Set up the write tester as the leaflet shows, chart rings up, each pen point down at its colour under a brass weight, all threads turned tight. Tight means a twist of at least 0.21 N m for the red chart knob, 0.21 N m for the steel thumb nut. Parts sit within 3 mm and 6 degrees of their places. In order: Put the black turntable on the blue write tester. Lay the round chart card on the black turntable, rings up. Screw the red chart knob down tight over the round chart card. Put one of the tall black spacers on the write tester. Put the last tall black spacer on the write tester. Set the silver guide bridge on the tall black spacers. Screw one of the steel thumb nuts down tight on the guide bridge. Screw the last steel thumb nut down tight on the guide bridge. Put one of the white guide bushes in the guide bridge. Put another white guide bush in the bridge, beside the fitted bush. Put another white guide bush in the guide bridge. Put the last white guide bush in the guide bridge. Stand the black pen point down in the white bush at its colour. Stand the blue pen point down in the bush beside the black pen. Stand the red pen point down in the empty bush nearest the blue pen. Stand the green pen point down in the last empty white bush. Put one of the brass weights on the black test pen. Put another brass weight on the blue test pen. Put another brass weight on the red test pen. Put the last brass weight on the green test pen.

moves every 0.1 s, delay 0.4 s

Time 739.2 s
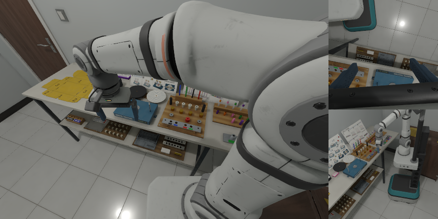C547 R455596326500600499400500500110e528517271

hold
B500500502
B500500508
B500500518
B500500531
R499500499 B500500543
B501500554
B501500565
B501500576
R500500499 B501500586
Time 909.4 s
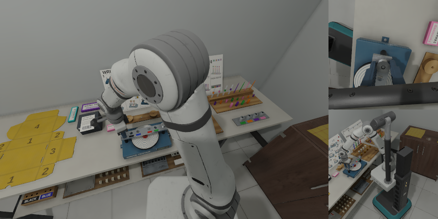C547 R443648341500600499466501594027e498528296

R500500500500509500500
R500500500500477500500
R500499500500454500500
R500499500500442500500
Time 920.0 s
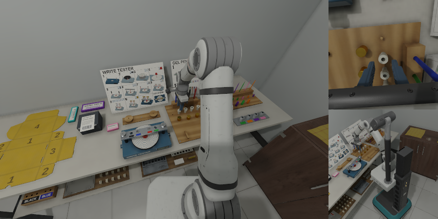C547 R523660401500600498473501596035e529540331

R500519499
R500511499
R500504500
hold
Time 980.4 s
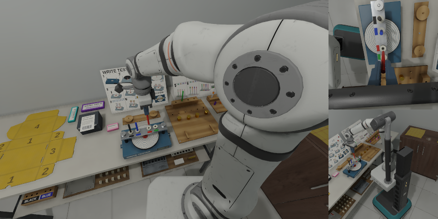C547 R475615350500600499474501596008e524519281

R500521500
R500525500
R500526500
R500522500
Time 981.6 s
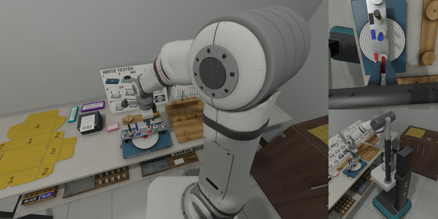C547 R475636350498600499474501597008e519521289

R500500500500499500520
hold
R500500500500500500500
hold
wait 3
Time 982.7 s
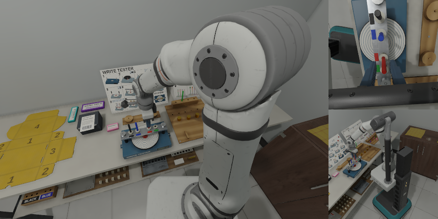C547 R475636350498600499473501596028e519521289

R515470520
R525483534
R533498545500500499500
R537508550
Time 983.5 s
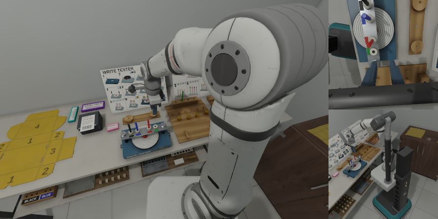C547 R487625366498600499473501596025e522521294

R538509551
R538509551501500499500
R537509551
R536509550
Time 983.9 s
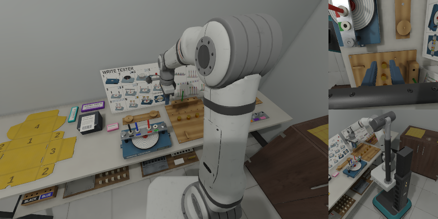C547 R502629387498600498473502596025e524527309

R534508546501500499500
R527507535
R518504524
R508501512500500499500
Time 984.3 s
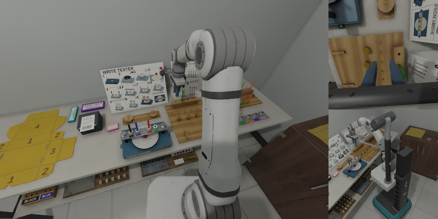C547 R518633408499600498473501596025e529536326

R502500504
hold
hold
hold
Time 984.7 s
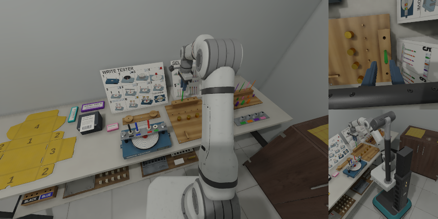C547 R528635421499600499473501596025e532543335

hold
R500508500
R500517500
R500522501
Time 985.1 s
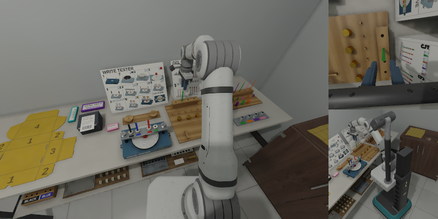C547 R528635422500600499473501596025e532543335

R499521501
R499519500
R500517499
R500510500
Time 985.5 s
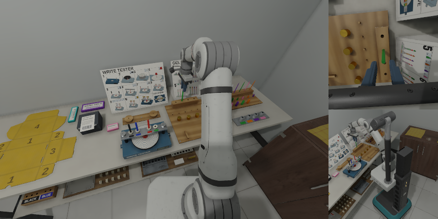C547 R528641422500600498473502596025e531545337

hold
hold
R500499500501500500482
hold
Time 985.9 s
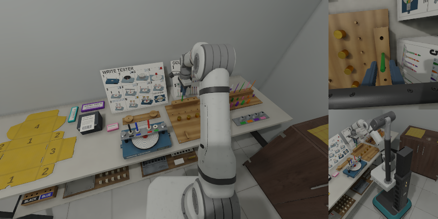C547 R528648422500600498473502596025e531547339

hold
hold
hold
hold
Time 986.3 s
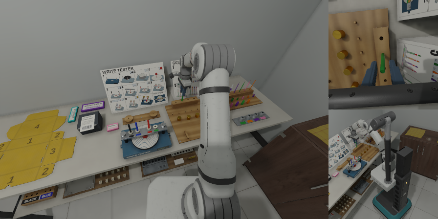C547 R528648422500600499473501596025e531547339

hold
R500500500500500500497
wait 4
R500490499
R500478499
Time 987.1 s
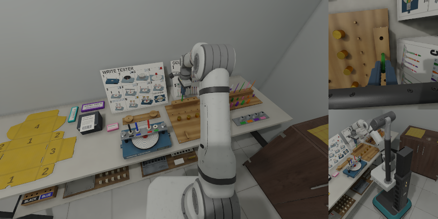C547 R528648422500600499473501596008e531547339

R499464497
R496458492
R487461479
R478470465
R471480454
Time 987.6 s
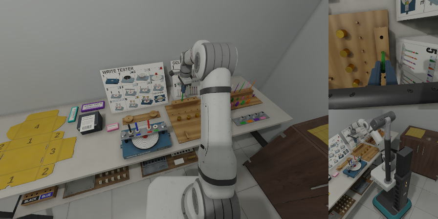C547 R528640422500600499473501596008e531544336

R467486449
R466489446
R466490446
R466490446
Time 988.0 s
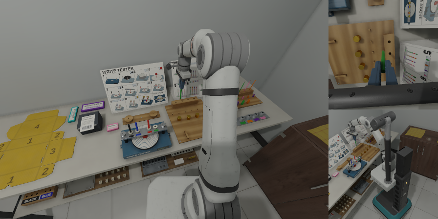C547 R520626409500600500473500596008e528534322

R466490446
R466489446
R466489447
R467490448
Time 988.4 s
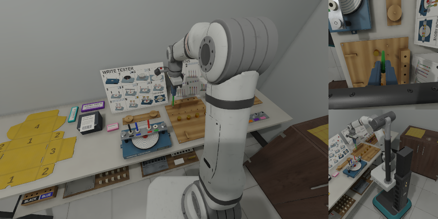C547 R506622387501600500473500596008e525524304

R469491452
R476492462
R483495475
R491498488499500501500
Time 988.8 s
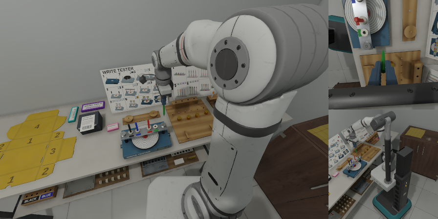C547 R492617365501600500473500596008e525519286

hold
hold
hold
hold
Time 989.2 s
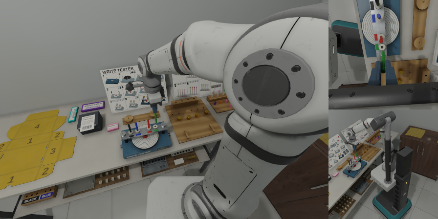C547 R484615353501600500473501596008e527518279

hold
R500499500
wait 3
R499506500500500501500
R499513500
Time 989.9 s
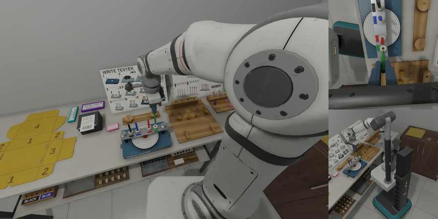C547 R484615353500600499473501596008e527518279

R500517500500500501500
R500518500
R500519499
R500521500
R500524500
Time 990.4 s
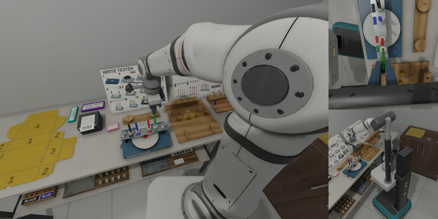C547 R484618353499600499473501596008e526518281

R500526500
R500522500
R500516500
R501508500
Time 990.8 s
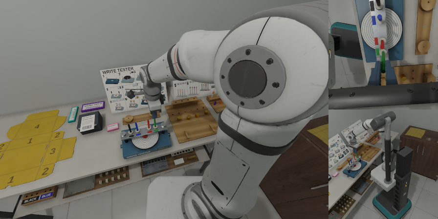C547 R484627353499600499473501596008e524519285

hold
hold
hold
hold
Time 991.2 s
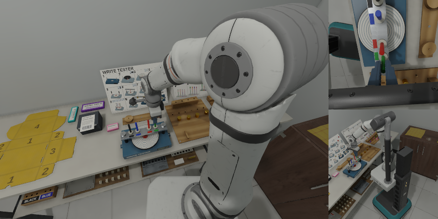C547 R484635353499600499473501596008e522520288

R499500500
hold
R500500500500500500520
hold
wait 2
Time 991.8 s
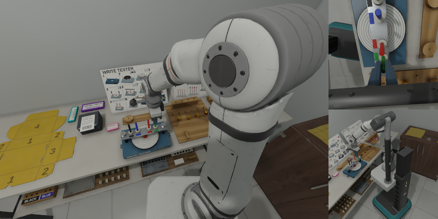C547 R484636353499600499473501596008e522520288

hold
hold
hold
hold
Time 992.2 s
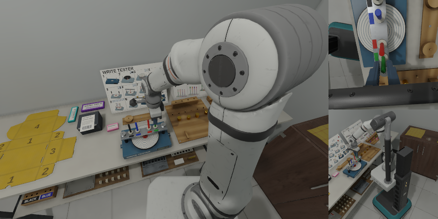C547 R484636353499600499473501596023e522520288

R500490499
R502479500500500500514
R510472505
R522474512
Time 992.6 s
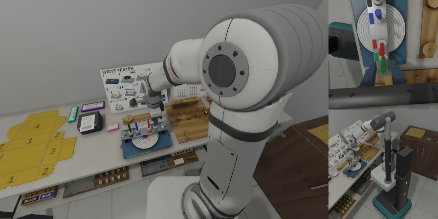C547 R484636353499600499473501596028e522520288

R536492521
R548511527
R553523530
R554525530500500499500
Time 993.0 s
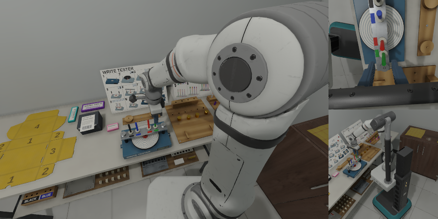C547 R487627354499600499473500596042e525519284

R553525530
R553526530
R553526530
R554526530
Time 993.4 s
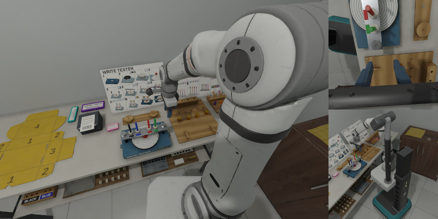C547 R506632365498600499473501596042e528521292

R554526529
R553526530
R553525530500500498500
R553525530
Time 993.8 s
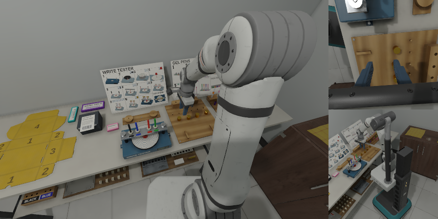C547 R528642377498600499473501596042e533525307

R552525529
R549524527
R538519521
R525513515
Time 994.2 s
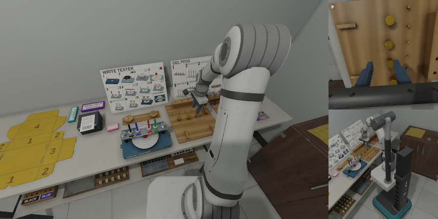C547 R551652389499600498474501596042e543534322

R512506508
hold
hold
hold
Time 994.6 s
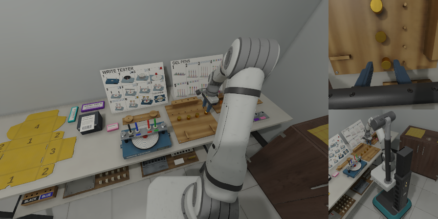C547 R568661399499600498474501596042e551542331

hold
R500506500
R500513500
R501518500
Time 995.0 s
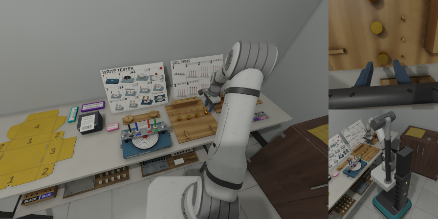C547 R571662401500600499474501596042e552543332

R501518500501499500500
R500516499
R500513499
R500508500
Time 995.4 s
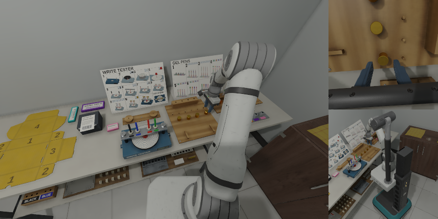C547 R571666401500600499474501596042e552545334

hold
hold
R500499500500500500478
hold
